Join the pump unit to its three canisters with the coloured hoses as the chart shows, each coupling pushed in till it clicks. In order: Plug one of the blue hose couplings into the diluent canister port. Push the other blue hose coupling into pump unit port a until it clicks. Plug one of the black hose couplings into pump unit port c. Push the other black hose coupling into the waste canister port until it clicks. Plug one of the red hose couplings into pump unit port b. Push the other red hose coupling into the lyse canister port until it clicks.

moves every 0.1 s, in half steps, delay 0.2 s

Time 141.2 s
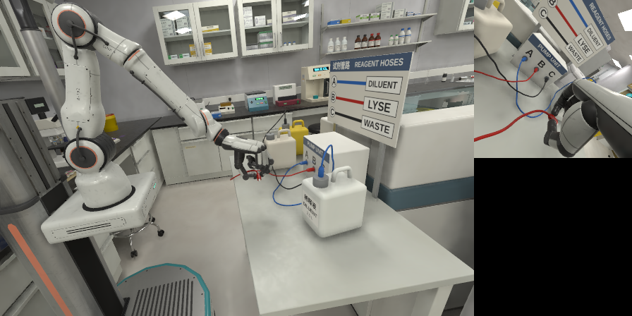C522 R513590427523596482597476493001t525550654i527581657m509564589r486561580l469559572e397461419

R506478558523524486500
R503480559522524483500
R501482559522524483500
R499484560522522483500
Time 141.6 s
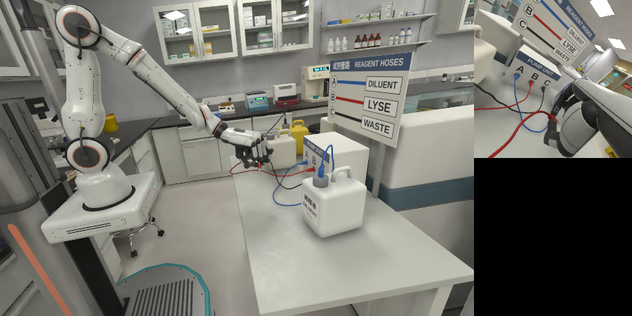C522 R515585443533594495589467468001t525550655i527581657m509564589r486561579l468560572e397461423

R499486560522522483500
R497486560520524483500
R495486559520524483500
R493488558520522483500
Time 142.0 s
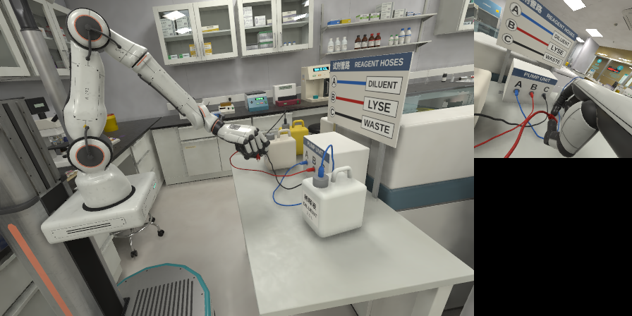C522 R515581457546589503576463447001t525550655i527581657m509564589r486561579l468560572e399462429

R493488558520522481500
R492490560520522481500
R491490560520522481500
R491490560522524482500
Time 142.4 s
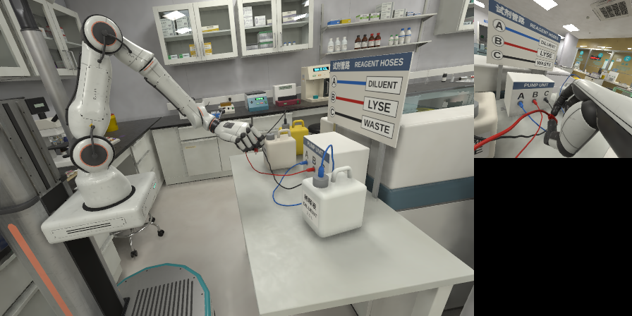C522 R514578471559580507560463429001t525550655i527581657m509564589r486561579l468560572e402465437

R491490560522524482500
R493490558520522481500
R493490558520522481500
R493492558520524481500
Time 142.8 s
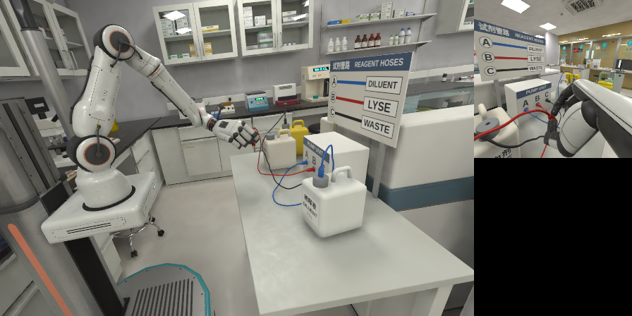C522 R513576484571570508540468414001t525550655i527581657m509564589r486561579l468560572e405470448

R493492558520524481500
R496492557520522481500
R497490558520522481500
R500492556520524481500
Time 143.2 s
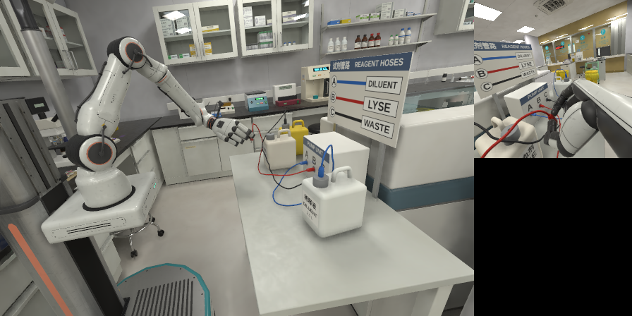C522 R512573497582558504520478404001t525550655i527581657m509564589r486561579l468560572e407477460

R503492553522522482500
R509492548522522482500
R513492539517518484500
R515496527514514488500
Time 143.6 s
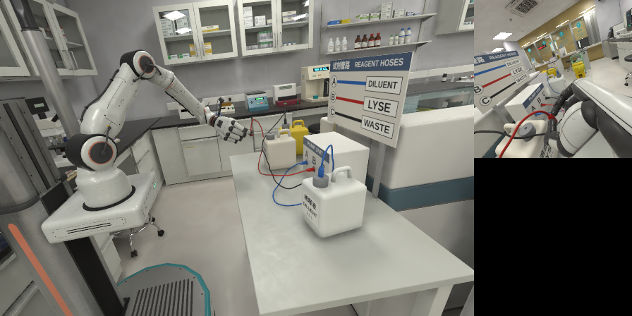C522 R513571507588547497502491400001t525550655i527581657m509564589r486561579l468560572e410487471

R517496513511510491500
R517498505508506494500
R511498499t503513495i502487493l501500500
Rt502512495i501488493
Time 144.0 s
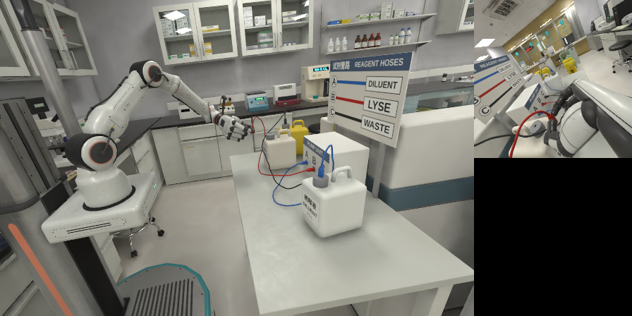C522 R517571511591541493492499400001t525550655i527581657m509564589r486561579l468560572e413494475

R497496497501498498500t502507497i501492496m500501499r499501499
Ri500493496
Rt501507497
hold
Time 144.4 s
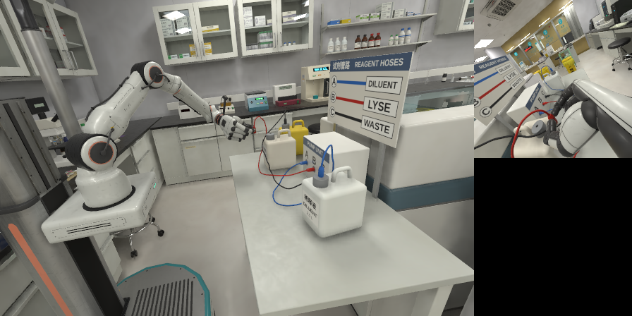C522 R517570511591540493493499400002t525550655i526581657m509565588r485562579l469560572e413494475

R499498498
R501498498
R516492496
R533486495501500502500
R552484495501500504500
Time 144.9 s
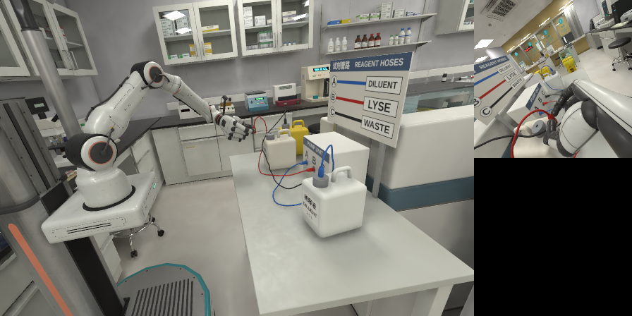C522 R517570511591540493493499400002t525550655i526581657m509565588r485562579l468560572e414494475

R562486494499500504500
R561490493499500504500m500499501
R546494493t501509496i502491496
R530496496500498500500t501511495i502490495
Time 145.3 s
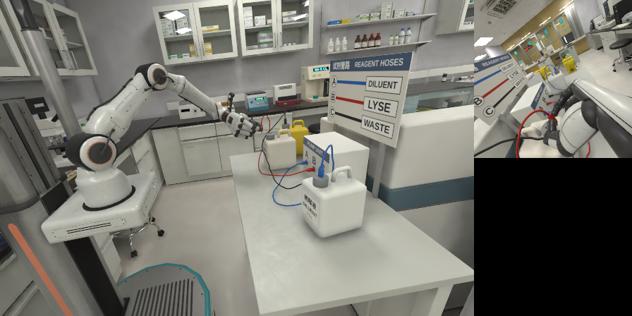C522 R530568510590543492492499400002t525550655i526581657m509565588r485562579l468560572e420498474

R520498497500498500500t501512495i502488494
Rt501511495i502489494
R501498498t500507497i501493497m500501499
hold
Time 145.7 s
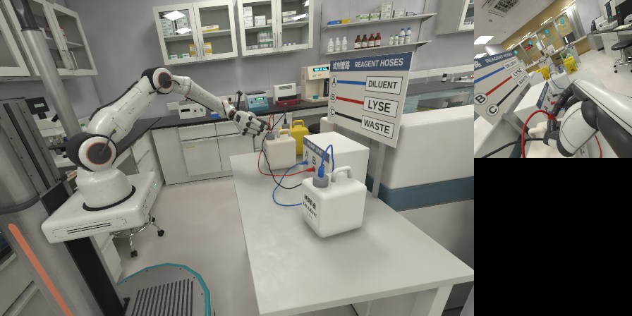C522 R536568510589544492493498400001t525550655i526581657m509564589r485562579l468560572e422500474

hold
Rt501507497
hold
R499500498
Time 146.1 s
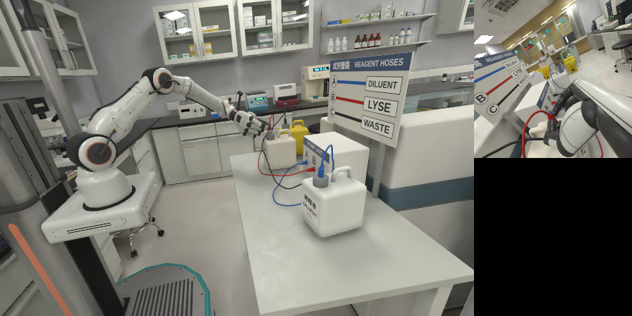C522 R536568510590544493493498400002t525550655i526581657m509565588r485562579l468560572e422500474

R499502496
R501504496
R501504496
R499506498
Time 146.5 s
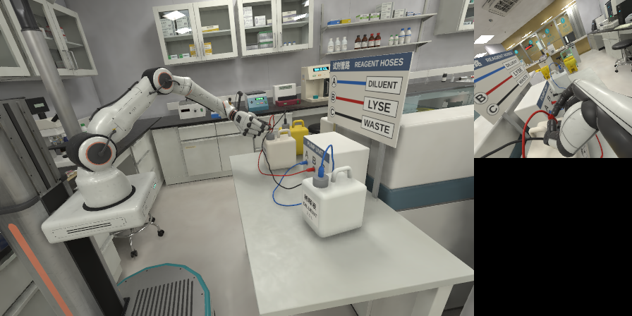C522 R536569510590544493493498400002t525550655i526581657m509565588r485562579l468560572e422501474

R499506498
R499506498
R499506498
R497506497
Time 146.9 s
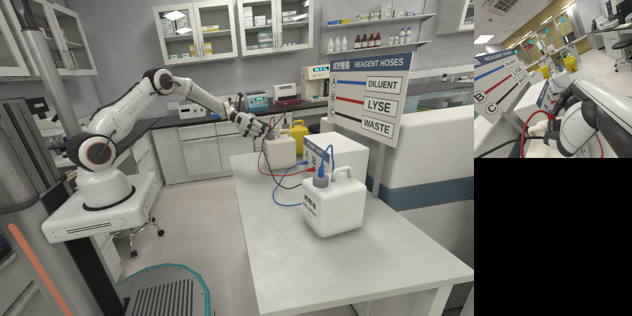C522 R537570510590544493493498400002t525550655i526581657m509565588r485562579l468560572e423501475

R497506497t501508497i502492496m500499501
R497506497
R497508497t500509496i502491495
R497510497t500511495i502490494
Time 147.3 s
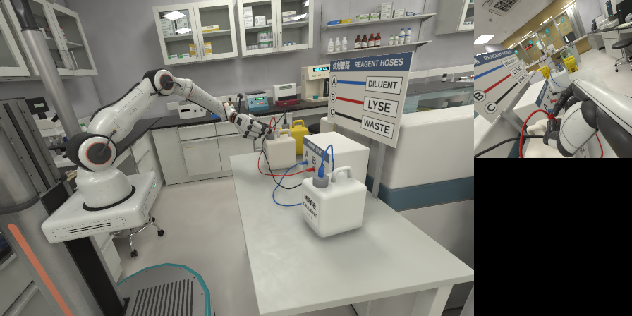C522 R536572510590544493493498400001t526550655i526580657m509564589r485562579l468560572e423502475

R497510497t500513494i502489494
Rt500514493i502487493
Rt500516492i502486492
hold
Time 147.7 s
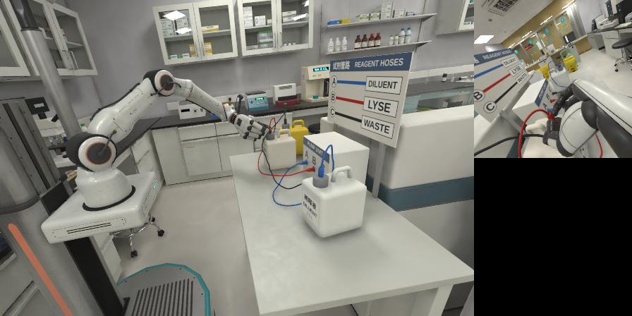C522 R536572510590544493493498400001t526550655i527580656m509564589r485562579l468560572e423502475

Rt500516493
hold
R499502498
R499498498t499513494i501489494
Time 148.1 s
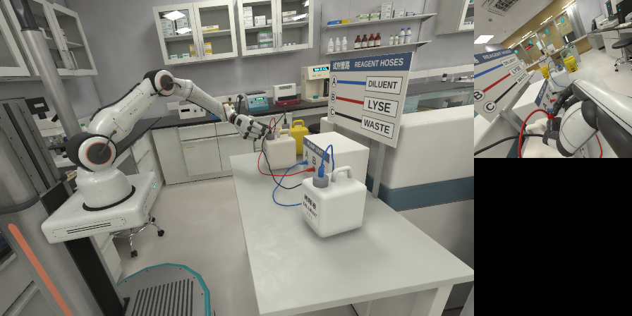C522 R536572510590544493493498400001t527550655i527580656m509564589r485562579l468560572e423502475

Rt500505498i500495498
R497498495t500499500i500501500l500500501
Rt501498500l500500501
R499498498t500498500i500502500l501500500
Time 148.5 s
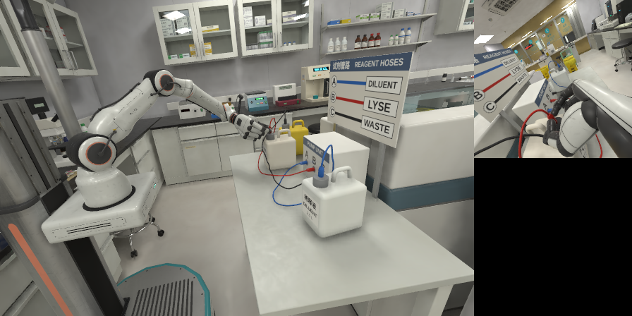C522 R536572510590544493493498400001t526550655i526580657m509564589r485562579l468560572e423502475

Rt500498500i500502500l501500500
Rt500498500i500503500
Ri500502500
Rt499500500i499502500m500499505r500498503l501498503
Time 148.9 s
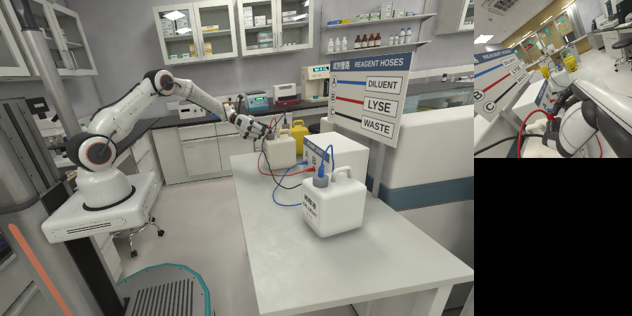C522 R536573510590544493493498400005t527547655i527583657m509564589r485562579l468560572e423502475

Rm500499508r500498505l501498504
Rt498501499i499501500m500499508r501497510l501497508
R501494498m500500509r500499506l501499505
R505492497m500500508r500500505
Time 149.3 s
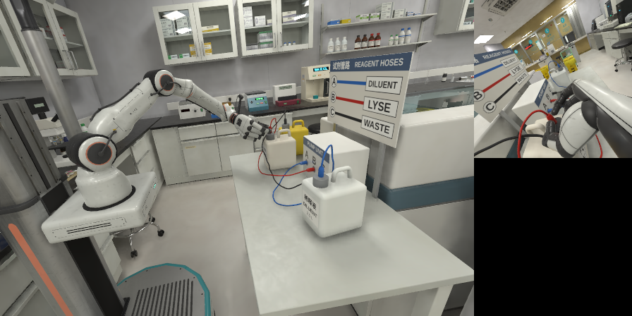C522 R536572510590544493493498400006t526547655i526585657m509562596r485559585l469557577e423502475

Rm500500503r500500503l501500502
Rm500500503l500500502
Rr500500503l500500502
Rt499505500i500495500m499500503r500499504l501499504
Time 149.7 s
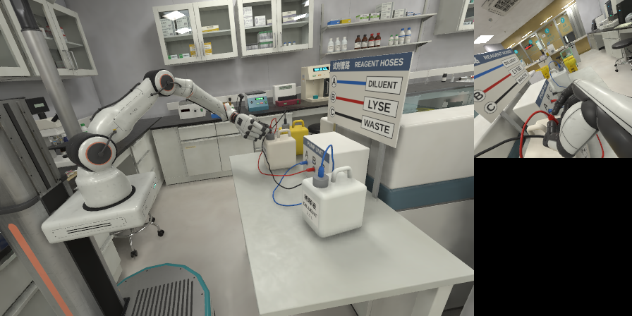C522 R537572510590544493493498400006t525547654i526585657m509562603r486559590l469556581e423502475

Rl501499503
Rt499500500i500495500
Rt500501499i500498499r500499500
Rt501506497i501493496m500500497r500500497l501500498
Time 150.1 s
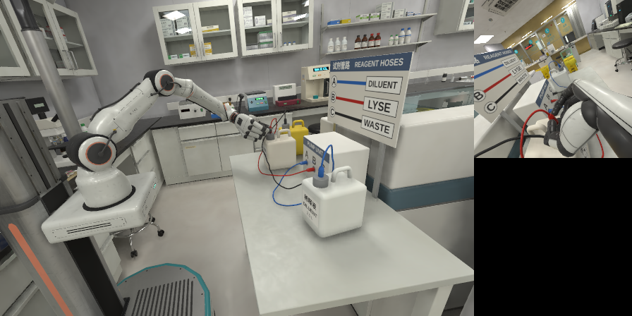C522 R537572510590544493493498400002t524549655i526582657m509562605r486558594l470555584e423502475

Rt502513494i502489493m500500495r500500496l501501496
Rt502515493i503487492r500500496
Ri502488493m500500495r500500496l501501496
Rt502516493i502487494m500500496r500500496l501501497
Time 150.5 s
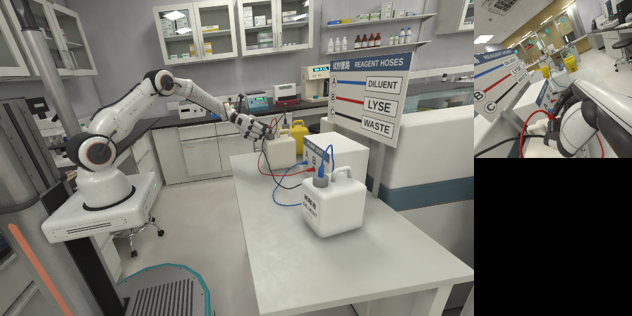C522 R537572510590544493493498400001t524549654i526581656m509562601r486557590l470556581e423502475

Rm500500496r500500496l501501497
Rt502512495i502490496m500500496r500501496l500501497
Rt501507497i501495498m500500496r500501496l500500497
Rt501504498i501497498m500500498r500500498l500500499
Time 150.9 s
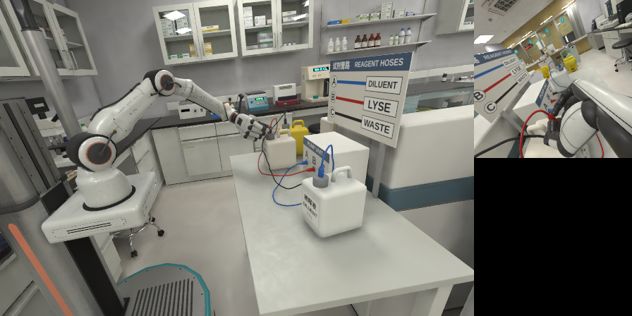C522 R537572510590544493493499400000t524549655i526580656m509562595r486558585l470558577e423502475

Rt500501500i500499500m500500502r500499502l501500501
Rt500499500i500501500l501500502
Rt500498500i500502500r500500502
Rt500498500m500500501
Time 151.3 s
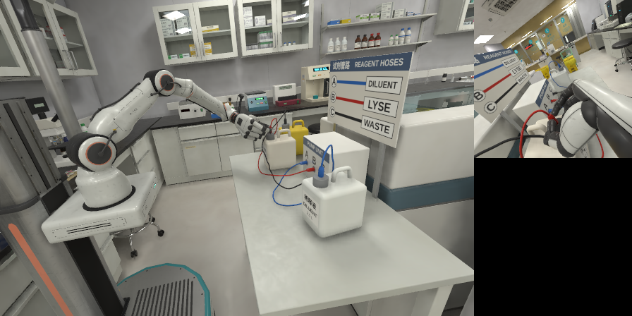C522 R537572510590544493493498400002t525549655i526581657m509562596r486557586l470557577e423502475

Rt500497500i499502500
Ri499502500
Rt500499500m500500501l500500501
R501496498t500501500i500502500m500500503r500500503l500499502
R505496497m500499505l500498505
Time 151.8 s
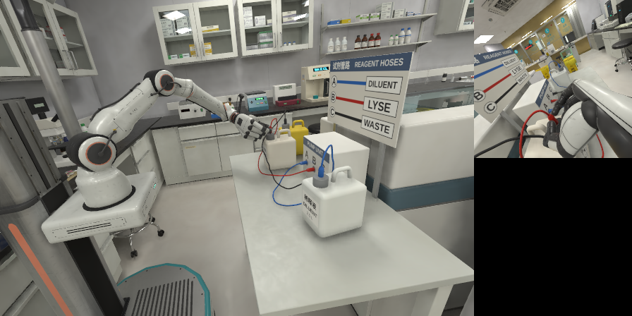C522 R537572510590544493493498400006t524546655i525584657m509562597r486557587l470557578e423502475

R507496496m500499505l500499505
Rt500501500m500499504r499500503l500499503
Rm500500503r499500503l500500502
R499498498t500502500i500498500m500501504r499500504l501500502
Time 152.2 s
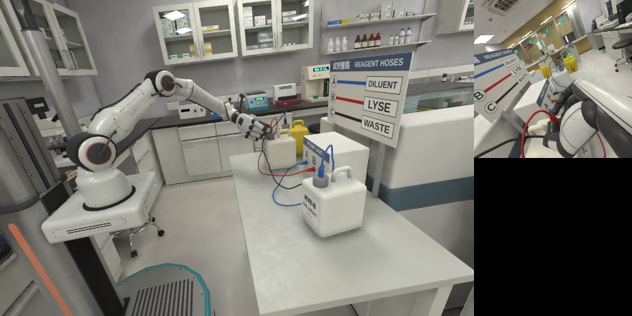C522 R539571509590544493493498400005t525547655i525586657m509561602r486557590l470556583e424503475

Rt500501500i501495500
Rm500501502
Ri501495500
Rt500502499i500498499
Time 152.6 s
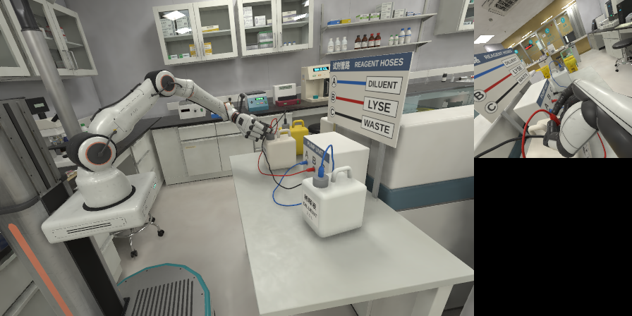C522 R539572510590544493493498400003t525548655i526583657m509561606r486557594l470556585e424503475

Rt501508496i501494496m500500497r500500497l500500497
Rt501514494i501489493m500499495r500500496l501500496
Rt501515493i502487492r500500496
Rt501515494i502487493m500500495r500500496l501501496
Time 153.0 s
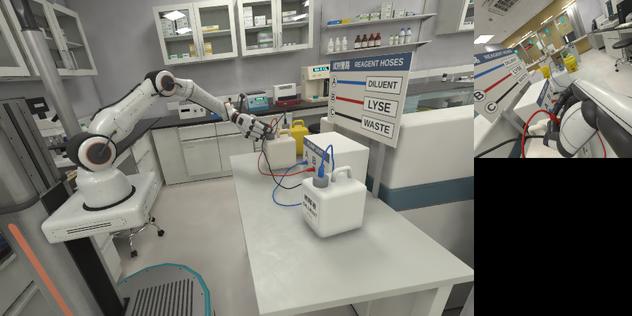C522 R539572509590544493493498400001t525549654i526581656m509561603r486557591l470556582e424503475

Rm500500495r500501496
Rt502514494r500501496l501501497
Rm500500496r500501496l500501497
Rm500500496r500501496l500501497
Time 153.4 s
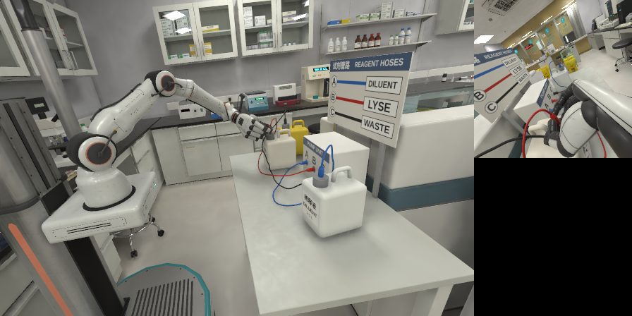C522 R539572510590544493493499400000t524550654i526581656m509561597r486558586l470557578e424503475

Rt502515494i503486493m500500496r500501496l500501497
R497502497496500501500t502519491i503482490m500501496r500501496l500501497
R494508498491500502500m500501497l500501497
R492512498489500501500t502520491i503481490m500502498r499502498
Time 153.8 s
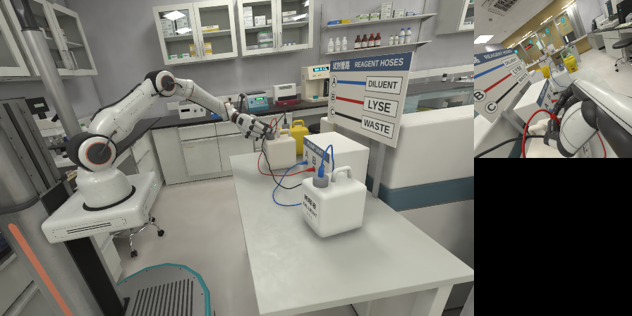C522 R538572510589544492493496400000t525550654i526580656m509562592r486559581l469559574e424503475

R492518498491500502500m500502498l500501499
R495520496491500502500
R496518493494500500500
R497520491496500501500
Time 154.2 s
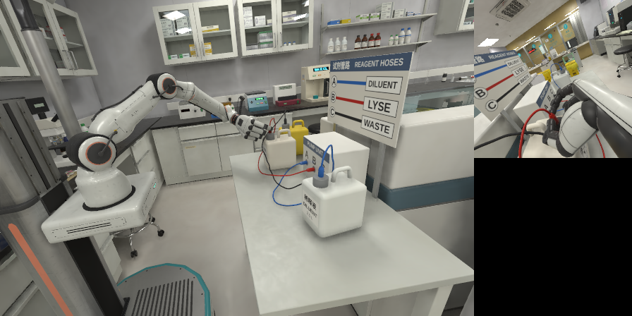C522 R538573510589544489493490401001t528550654i533579656m509564589r485560580l469560573e424506477

R497524491
R497526491498500501500
hold
R498526491
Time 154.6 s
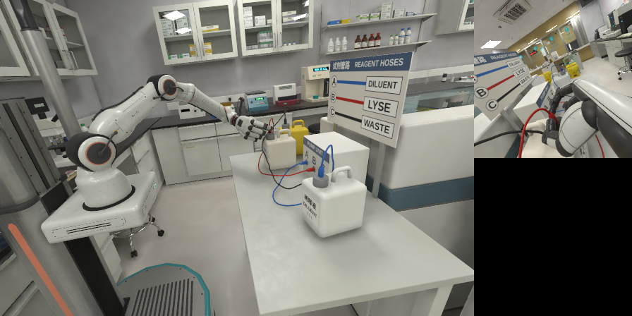C522 R537573510590543489493489401001t529550654i534580656m509564589r485560580l469560573e424507477

R498528491
hold
hold
R498526491501500502500
R499530489508500502500
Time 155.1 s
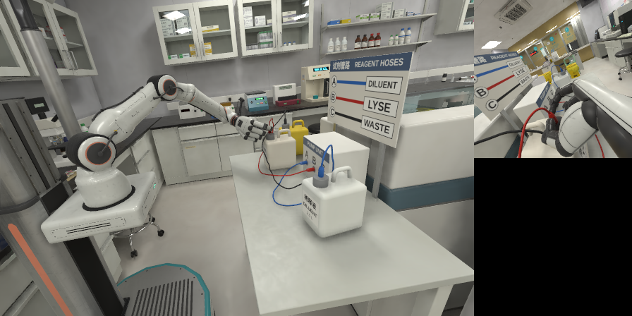C522 R537574510590543489493489401001t529550654i534580656m509564589r485560580l469560573e424507477

R500530487510500501500
R499526489508500500500
R498526491504500501500
R498528491
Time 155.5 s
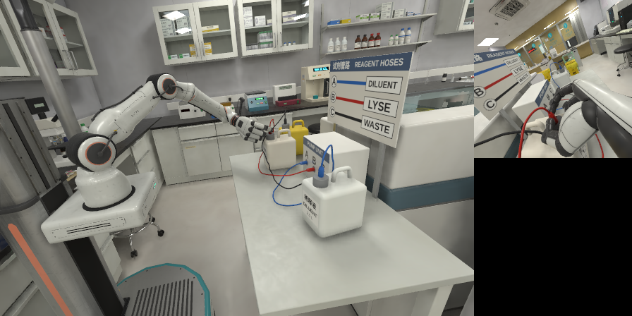C522 R537575510590544492493494400001t530550653i534580657m509564589r485560580l469560573e424505476

R498530491
R498532491
hold
hold
R498532491
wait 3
R501502498500500500500
R499506496
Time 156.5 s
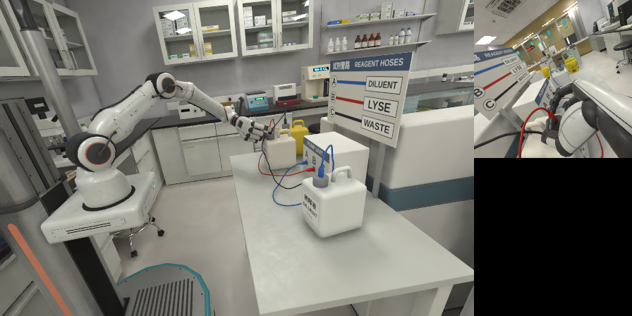C522 R538575510590544492494496400001t530550653i534580657m509564589r485560580l469560573e424505476

R498516493501500498500
R497518491502502501500
R498514491
R498510491502500501500
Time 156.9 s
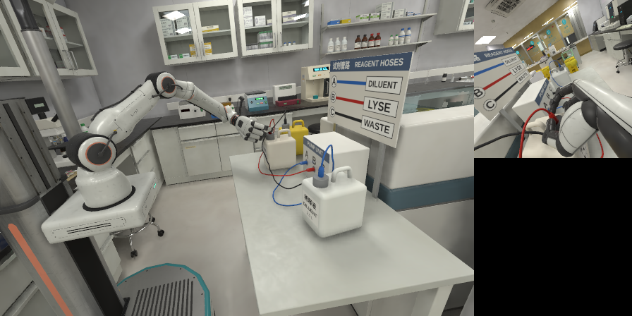C522 R538575510590544493493497400001t529550654i534580657m509564589r485560580l469560573e424504476

R498506493
R498504493502500501500
R498500493
R498500493
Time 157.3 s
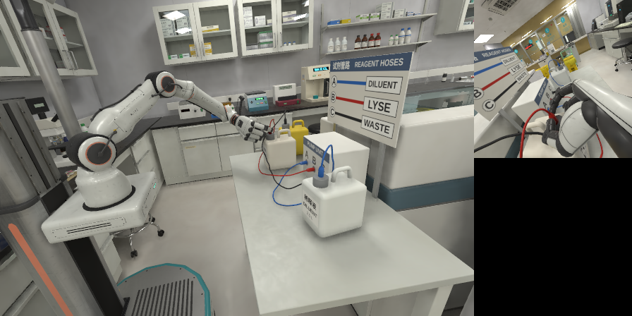C522 R538574510589544493493499400001t528550654i534580657m509564589r485560580l469560573e424504475

R498500493
hold
hold
R499498498500500500500
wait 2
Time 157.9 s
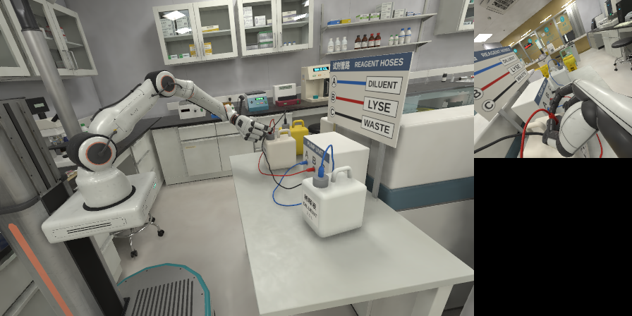C522 R538574510589544493493499400000t527550654i533580657m509564589r485560580l469560573e424503475

R497498495
R499498498500500500500
hold
hold
hold
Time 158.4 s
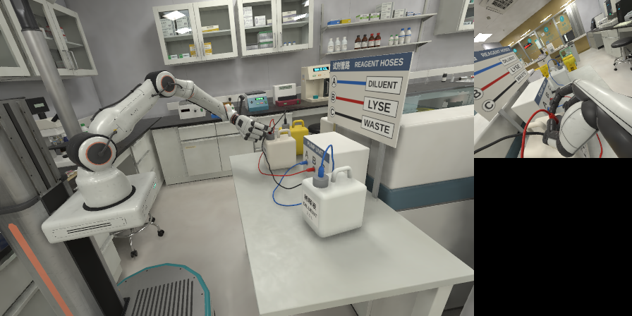C522 R538574510589544493492500400000t526550654i533580657m509564589r485560580l469560573e424504475

Rt501516493i496483489r500501499
Rt500505498i498494497
Rt500499500i501500500r500499500
Rt500499500i501501500r500499500
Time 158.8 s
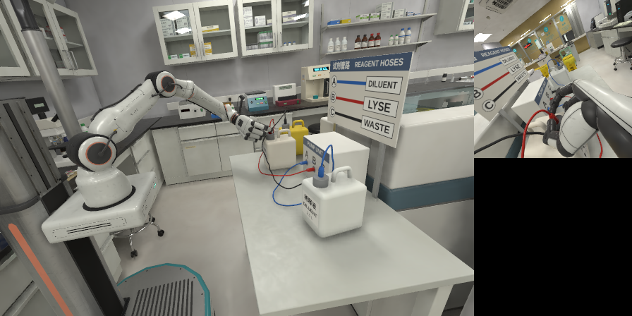C522 R538574510589544493492500400002t526549654i532580657m509564589r486561579l469560572e424504475

Rt500499500i501502500l499500500
Rt500498500i501502500
Rt499495501i498508500m500499505r501499502l500498503
Rt498493501i495509499m500499508r500498509
Rt498495500i493506499m500499508l502497507
